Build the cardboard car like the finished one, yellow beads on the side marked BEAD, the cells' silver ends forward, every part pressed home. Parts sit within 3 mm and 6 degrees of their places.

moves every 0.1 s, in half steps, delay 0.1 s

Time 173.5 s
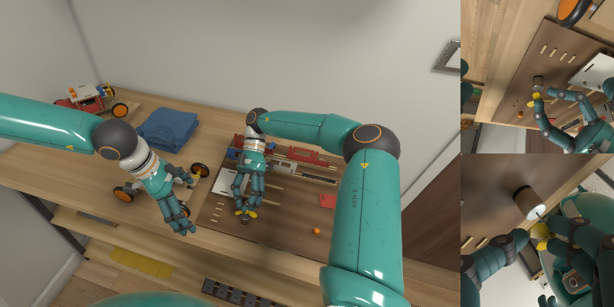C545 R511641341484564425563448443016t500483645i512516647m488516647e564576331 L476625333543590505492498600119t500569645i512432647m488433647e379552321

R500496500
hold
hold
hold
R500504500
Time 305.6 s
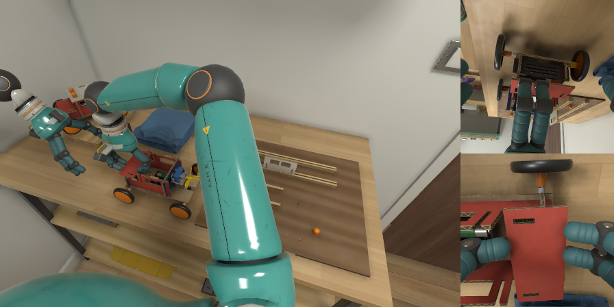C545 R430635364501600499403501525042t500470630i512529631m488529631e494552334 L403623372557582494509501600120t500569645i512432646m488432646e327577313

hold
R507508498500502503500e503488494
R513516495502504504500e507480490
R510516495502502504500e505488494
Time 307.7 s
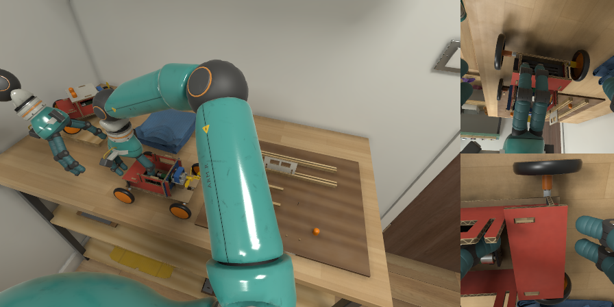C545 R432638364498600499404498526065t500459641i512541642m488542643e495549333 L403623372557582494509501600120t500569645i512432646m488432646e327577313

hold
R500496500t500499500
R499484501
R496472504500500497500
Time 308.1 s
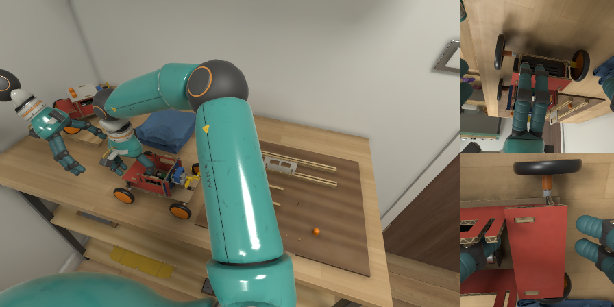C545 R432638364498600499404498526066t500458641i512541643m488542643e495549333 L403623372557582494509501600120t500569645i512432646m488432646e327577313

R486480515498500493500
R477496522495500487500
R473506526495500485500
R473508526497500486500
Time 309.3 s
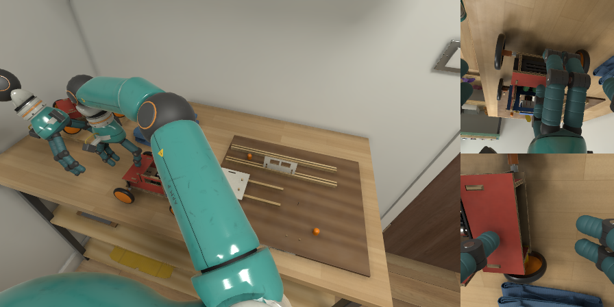C545 R423636373515599495405515526066t500458642i512541643m488542643e474563332 L403623372557582494509501600120t500569645i512432646m488432646e327577313

R497528500
R500532500500500500500
R500540500
R499548501t500504501
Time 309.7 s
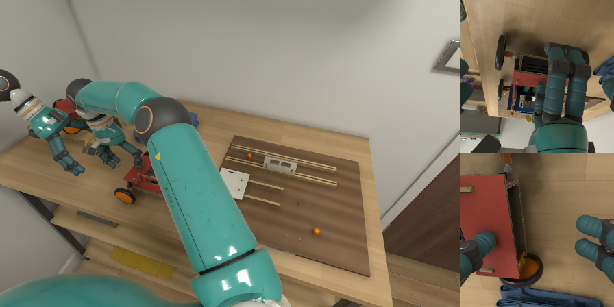C545 R423639373517598495405518526071t500453640i512541643m488542643e472565332 L403622371557582494509501600120t500569645i512432646m488432646e327577313

R497546500t500509502
R497540500t500513502
R496520502t500518502
R496496502t500521502
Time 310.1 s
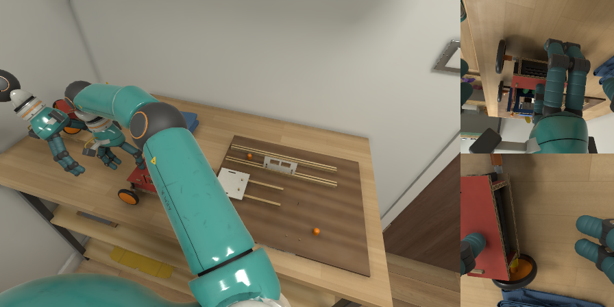C545 R423639373520598494406521526078t500446640i512541643m488542643e470567332 L403623371557582494509501600120t500569645i512432646m488432646e327577313

R496472502t500520501
R499456501t500514500
R500462500t500501500
R500484500t500493500
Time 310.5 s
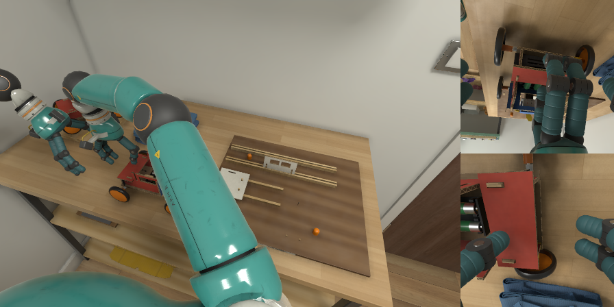C545 R423633373516599495405517526057t500467642i512541643m488542643e472563331 L403623372557582494509501600120t500569645i512432646m488432646e327577313

Rt500491500
hold
hold
hold
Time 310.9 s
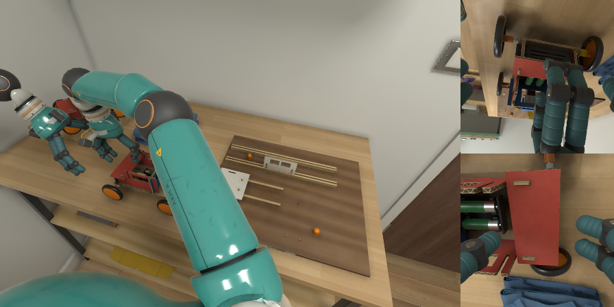C545 R423632373515599495405516526065t500459642i512541643m488542643e473562331 L403623372557582494509501600120t500569645i512432646m488432646e327577313

hold
hold
hold
hold
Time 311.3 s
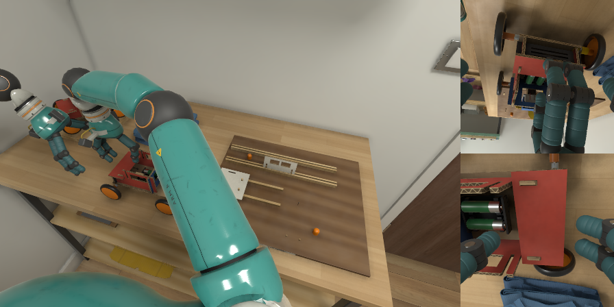C545 R423632373515599495405516526066t500459642i512541643m488542643e473562331 L403623372557582494509501600120t500569645i512432646m488432646e327577313

hold
hold
hold
hold
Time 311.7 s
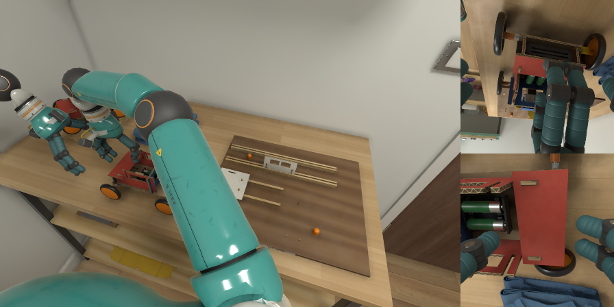C545 R423632373515599495405516526066t500458642i512541643m488542643e473562331 L403623372557582494509501600120t500569645i512432646m488432646e327577313

hold
hold
hold
hold
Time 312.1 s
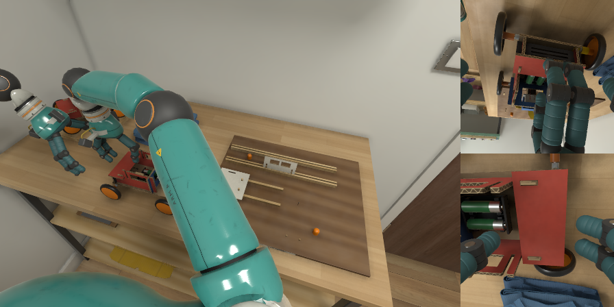C545 R423632373515599495405516526066t500458642i512541643m488542643e473562331 L403623372557582494509501600120t500569645i512432646m488432646e327577313

hold
hold
hold
hold
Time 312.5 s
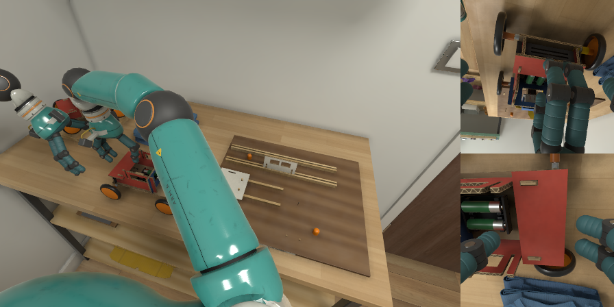C545 R423632373515599495405516526066t500458642i512541643m488542643e473562331 L403623372557582494509501600120t500569645i512432646m488432646e327577313

hold
Rt500499500
Rt500495502i500504502m500503502
Rt500485505i500514505m500514505
Rt500478505i500522505m500522505
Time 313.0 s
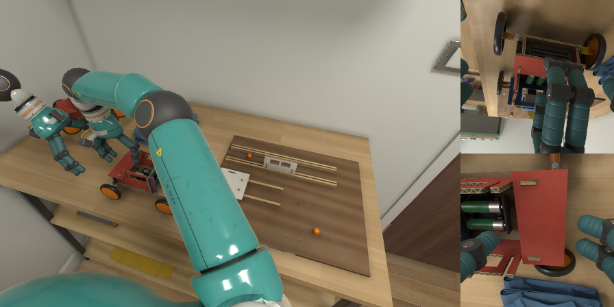C545 R423632373515599495405516526072t500455643i512544644m488544644e473562331 L403623372557582494509501600120t500569645i512432646m488432646e327577313

Rt500474501i500522502m500522502
Rt500482499i500519499m500518499
Rt500490499
Ri500505499
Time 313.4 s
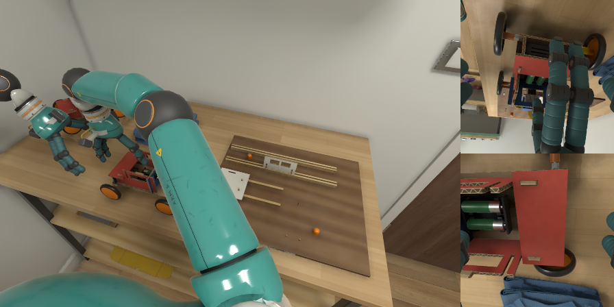C545 R423632373515599495405516526126t500427646i512571647m488571647e473562331 L403623372557582494509501600120t500569645i512432646m488432646e327577313

Rt500499500m500502500
R503498500t500503500i500497500m500497500
R523480502500492500500t500512500i500488500m500488500
R545460504499482501500i500488500
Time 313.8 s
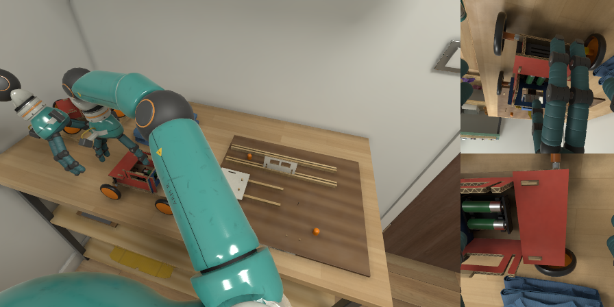C545 R423632373515599495405516525126t500428646i512571647m488571647e473562331 L403623372557582494509501600120t500569645i512432646m488432646e327577313

R561454505499478504500t500510499i500489499m500489499
R568460503499476504500t500507499i500489499m500489499
R572470504497474503500t500506500i500489500m500488500
R575476507497472503500t500505500i500487500m500487500
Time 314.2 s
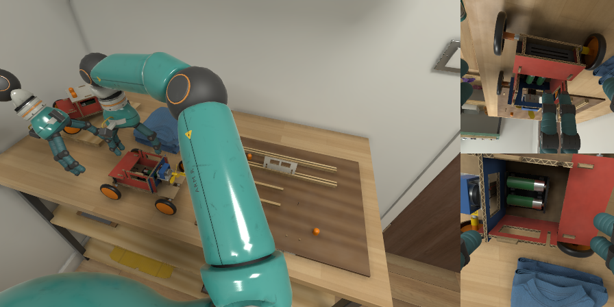C545 R437622374513599497401513508097t500441646i512555646m488555646e487552332 L403623372557582494509501600120t500569645i512432646m488432646e327577313

R577486506497472503500t500506500i500487500m500487500
R578492507497470503500t500508500i500488500m500488500
R578496507497470503500t500509500i500488500m500488500
R578498507497472503500t500509500i500488500m500488500
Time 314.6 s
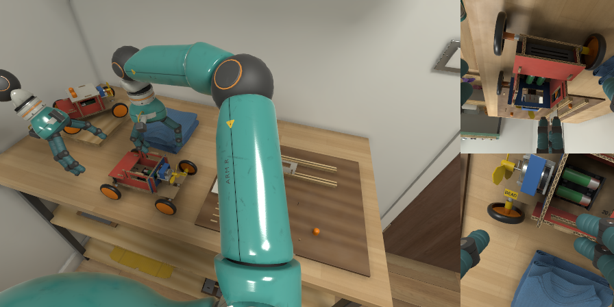C545 R453619376511599498402510486074t500449646i512540646m488540646e504547332 L403623372557582494509501600120t500569645i512432646m488432646e327577313

R577500506497472503500t500509500i500488500m500488500e570494492
R578500504497470503500t500509500i500488500m500488500e569496490
R579500506497470503500t500511500i500488500m500488500e569500488
R578502507496472504500t500512500i500489500m500489500
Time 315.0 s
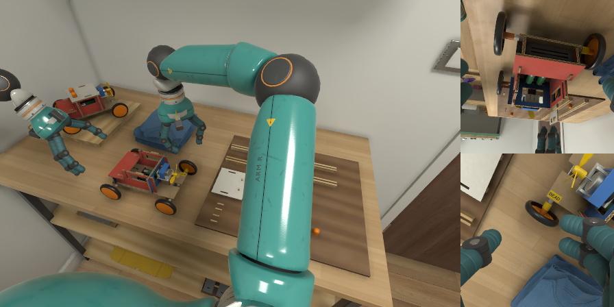C545 R470619377508600498407507464049t500460646i512526647m488526646e520546331 L403623372557582494509501600120t500569645i512432646m488432646e327576313

R578502507497472503500t500512500i500495500m500495500
R578498507497470503500t500513500i500496500m500496500
R578498507497470503500t500513500
R579500506497472503500t500508497i500492498m500492498
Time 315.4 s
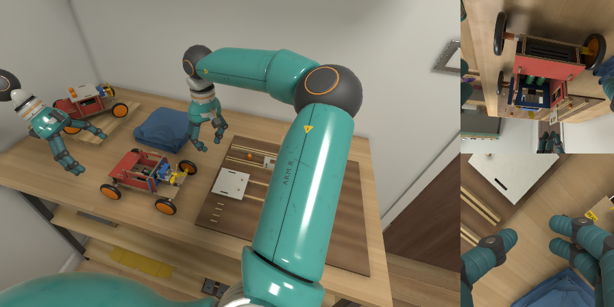C545 R487619378505600498417503445025t500476646i512518647m488518647e534548327 L403623372557582494509501600120t500569645i512432646m488432646e327577313

R579502506497472503500t500503499i500499500m500499500
R578500507499470504500t500508497i500495498m500495498
R578500507499470504500t500518493i500488495m500489495
R578500507497470503500t500499501i500501501m500501501e540510477
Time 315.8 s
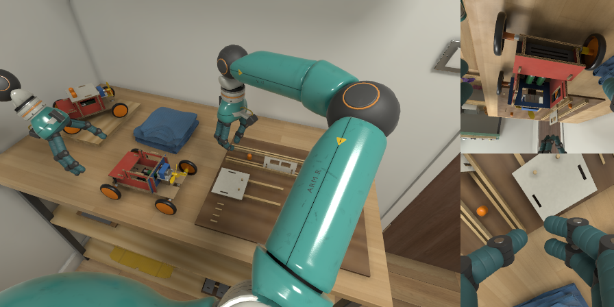C545 R504619380503600497431500428010t500485643i512513645m488512645e547551323 L403623372557582494509501600120t500569645i512432646m488432646e327577313

R578502507497470503500t500494503i500506502m500506502
R577504506497472503500m500508503
R577510506497472503500i500504501
R575518507499472504500
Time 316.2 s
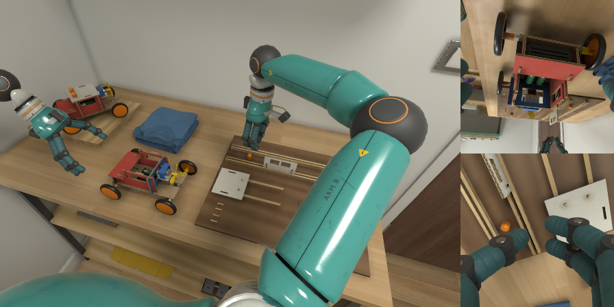C545 R521620381501600495448496415015t500483645i512515646m488515646e556554319 L403623372557582494509501600120t500569645i512432646m488432646e327576313

R572530507500472503500
R565540506499474501500
R558550505499478501500
R551554504499482501500
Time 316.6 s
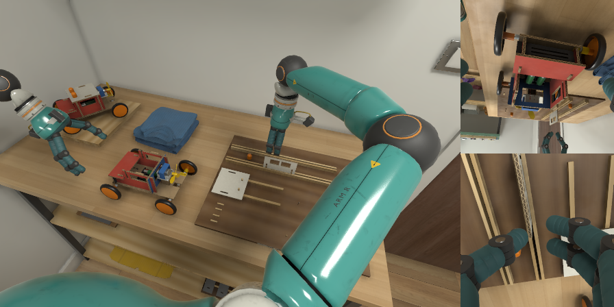C545 R536627383499600494466494406016t500483645i512516646m488516646e562560316 L403623372557582494509501600120t500569645i512432646m488432646e327576313

R531536502499488501500
R510512501
hold
hold
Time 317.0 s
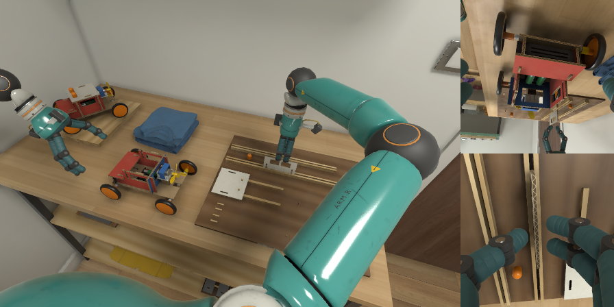C545 R542633383498600493473493404016t500483645i512516646m488516646e564564316 L403623372557582494509501600120t500569645i512432646m488432646e327576313

R500500500
hold
R500504500t500499500
R500532500t500503499i500498499m500498499e499506504
R503562500499500501500t500501500i500499500m500499500e498516511
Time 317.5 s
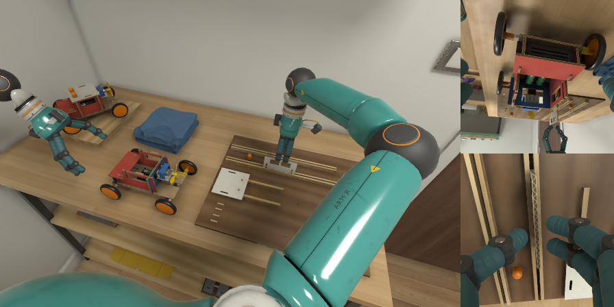C545 R541634383498600494473493404016t500483645i512516646m488516646e564564316 L403623372557582494509501600120t500569645i512432646m488432646e327576313

R503562500t500504499i500497499m500496499
R500542500t500509497i500493498m500492498
R499522499t500499501i500501501m500501501
Rt500496502
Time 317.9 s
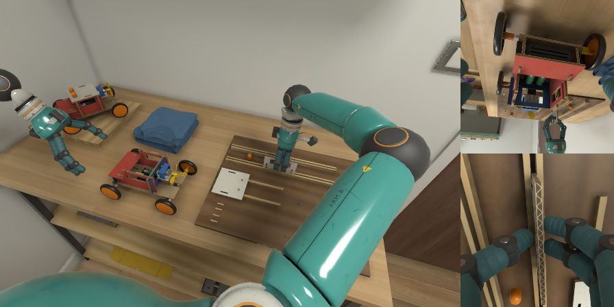C545 R542645383498600493473492404005t500489643i512511645m488511645e564567317 L403623372557582494509501600120t500569645i512432646m488432646e327577313

hold
Rt500502500i500497500m500497500
Rt500505500i500495500m500495500
Ri500495500m500495500
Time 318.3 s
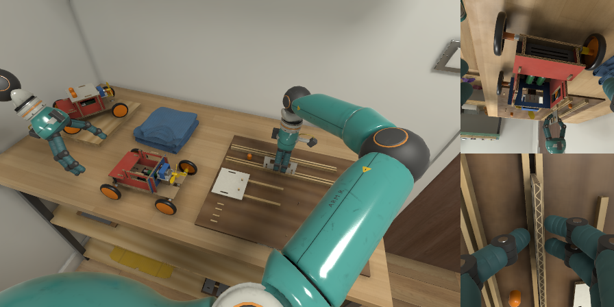C545 R542646383498600493473492404010t500486645i512513647m488513647e564568318 L403623372557582494509501600120t500569645i512432646m488432646e327577313

Rt500504500i500495500m500495500
Rt500504500i500495500m500495500
Rt500502500i500495500m500495500
Rt500505498i500496498m500496498
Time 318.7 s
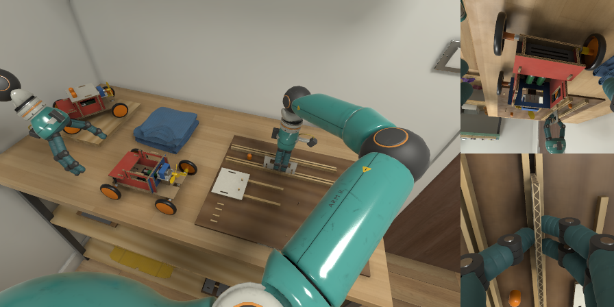C545 R542645383498600493473492404001t500490646i512508647m488508647e564568318 L403623372557582494509501600120t500569645i512432646m488432646e327577313

Rt500511494i500492495m500492495
Rt500517490i500488493m500488493
Rt500516491
Rt500515493i500488495
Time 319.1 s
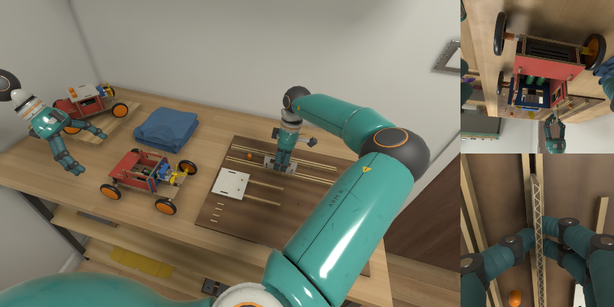C545 R542645383498600493473492404000t500492644i512507646m488507646e564568317 L403623372557582494509501600120t500569645i512432646m488432646e327577313

hold
hold
R500476500499498499500
R496448499
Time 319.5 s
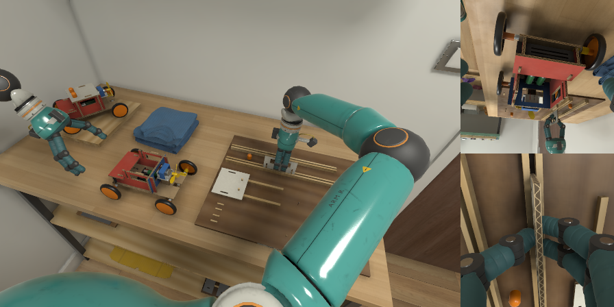C545 R542645383498600492473492404000t500492645i512507646m488507646e564568318 L403623372557582494509501600120t500569645i512432646m488432646e327577313

R483426498500494500500
R470416497500488500500
R455408496500480500500
R437406494500474500500e475462504
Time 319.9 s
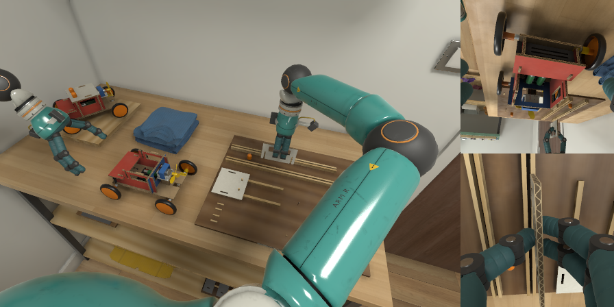C545 R537629382499600492480492402000t500492645i512507646m488507646e563563316 L403623372557582494509501600120t500569645i512432646m488432646e327577313

R418420492500468500500e465460511
R403442489500460500500e460468517
R392468487500456500500e456478524
R385486486499454501500e452484529
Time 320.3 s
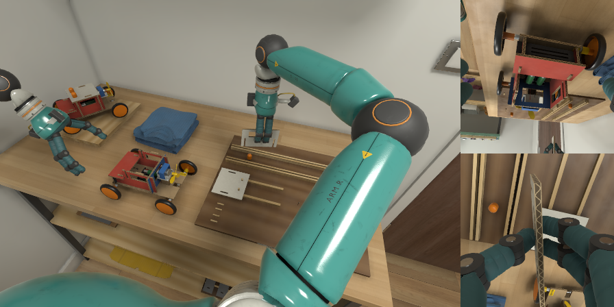C545 R519613380501600493506493400000t500492645i512507646m488507646e556555318 L403623372557582494509501600120t500569645i512432646m488432646e327576313

R383494487499452501500
R383500487500450500500
R381502488501452501500
R382500486501452501500
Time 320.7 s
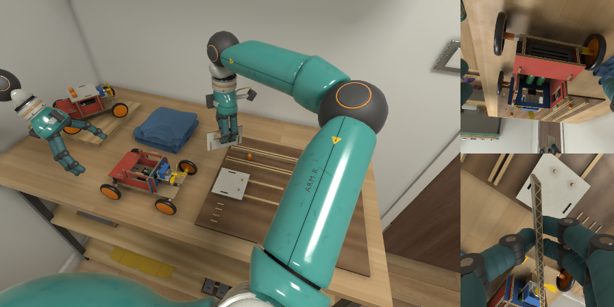C545 R494612377504600493541492409000t500492645i512507646m488507646e545552325 L403623372557582494509501600120t500569645i512432646m488432646e327576313

R383500487500452500500e423496530
R383500487500452500500e416494526
R382500486500452503500e413498523
R382500486500452503500
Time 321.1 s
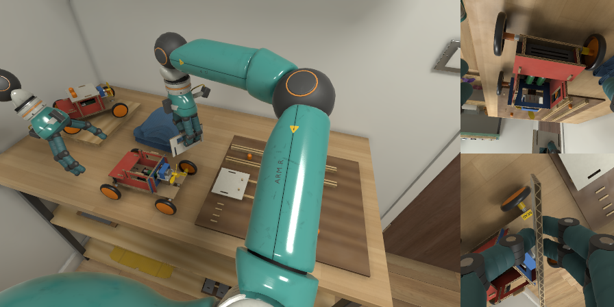C545 R468612374505600495571492430000t500492645i512507646m488507646e528551332 L403623372557582494509501600120t500569645i512432646m488432646e327577313

R383504487500452500500
R386512487500452500500
R389526487501454501500
R399536488501460501500
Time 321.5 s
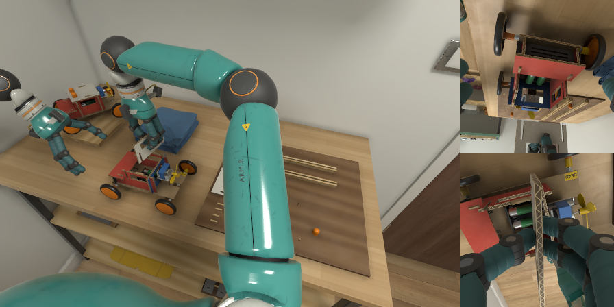C545 R443614371507600496591493460000t500492645i512507646m488507646e507554336 L403623372557582494509501600120t500569645i512432646m488432646e327577313

R439526492501476501500
R479510497
hold
hold
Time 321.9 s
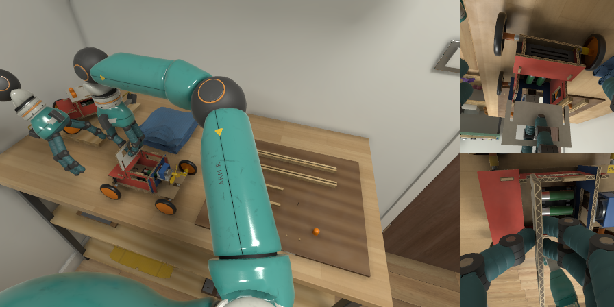C545 R432619370506600498596493474000t500492645i512507646m488507646e495558337 L403623372557582494509501600120t500569645i512432646m488432646e327577313

R499510504500500497500
R496520507500498494500
R496520504
R499516501
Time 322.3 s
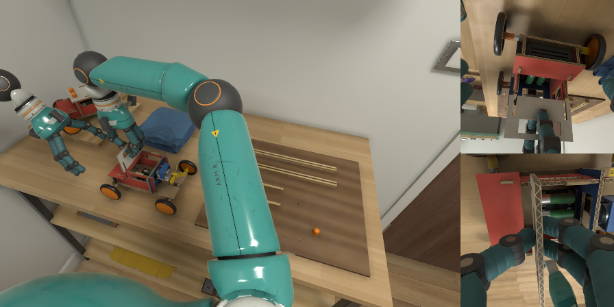C545 R431621371509600498596491475000t500492645i512507646m488507646e493559337 L403623372557582494509501600120t500569645i512432646m488432646e327577313

R500518500
R500524500
R500526500
R500524500
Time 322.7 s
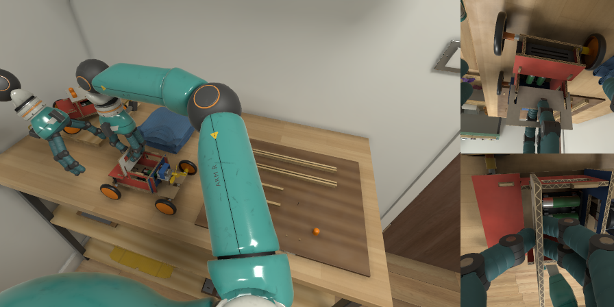C545 R431626371509600498596491475000t500492645i512507646m488507646e493562338 L403623372557582494509501600120t500569645i512432646m488432646e327577313

R500514500
R500504500499500499500
R500500500
hold
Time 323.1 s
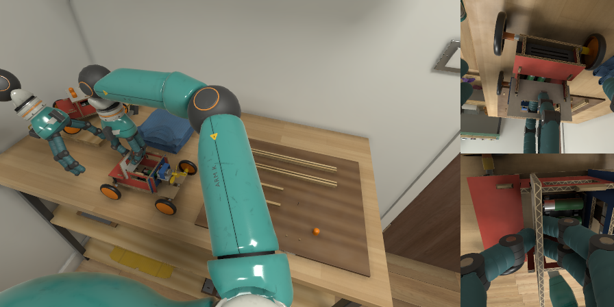C545 R431628371509600497596491475000t500492645i512507646m488507646e493563339 L403623372557582494509501600120t500569645i512432646m488432646e327577313

hold
hold
hold
hold
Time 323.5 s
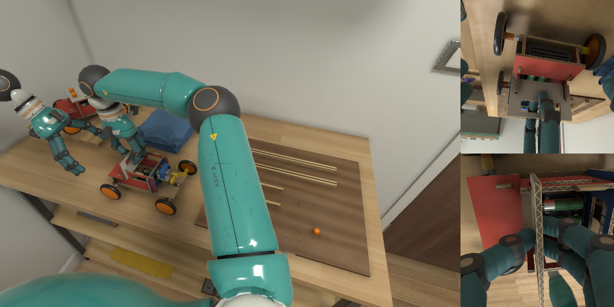C545 R431628371509600497596490475000t500492645i512507646m488507646e493563339 L403623372557582494509501600120t500569645i512432646m488432646e327577313

hold
hold
hold
hold
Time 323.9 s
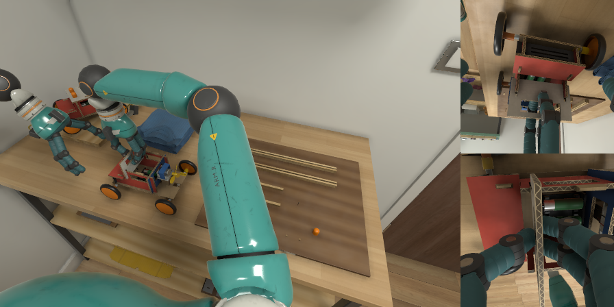C545 R431628371509600497596490475000t500492645i512507646m488507646e493563339 L403623372557582494509501600120t500569645i512432646m488432646e327577313

hold
hold
hold
hold
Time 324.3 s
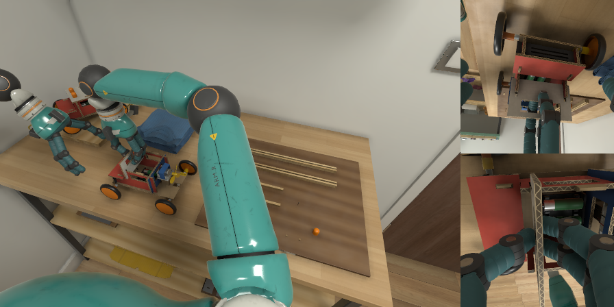C545 R431628371509600497596491475000t500492645i512507646m488507646e493563339 L403623372557582494509501600120t500569645i512432646m488432646e327577313

hold
hold
hold
R500508500497502500500
R499516501496502502500
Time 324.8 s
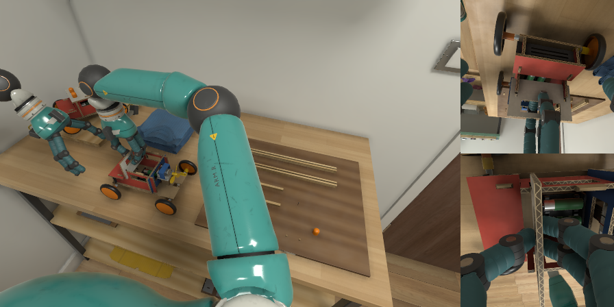C545 R431628371509600497596491475000t500492645i512507646m488507646e493563339 L403623372557582494509501600120t500569645i512432646m488432646e327577313

R500518503
R500516500
R501518499499500499500e497502500
R500520500
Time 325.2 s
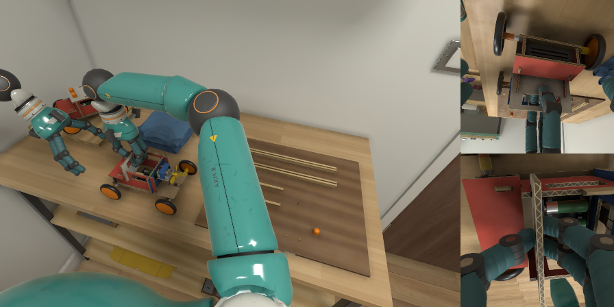C545 R431632371508600495596491474000t500492645i512507646m488507646e493565339 L403623372557582494509501600120t500569645i512432646m488432646e327577313

R499514501
hold
hold
hold
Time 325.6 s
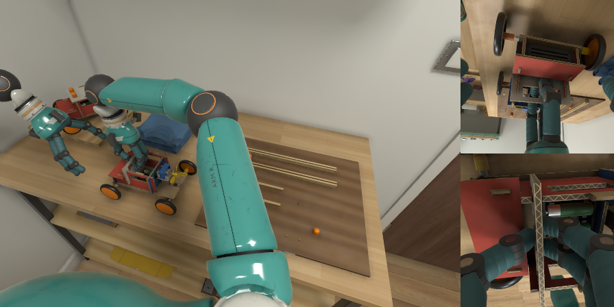C545 R431635371509599495596490474000t500492645i512507646m488507646e492566339 L403623372557582494509501600120t500569645i512432646m488432646e327576313

hold
hold
hold
hold
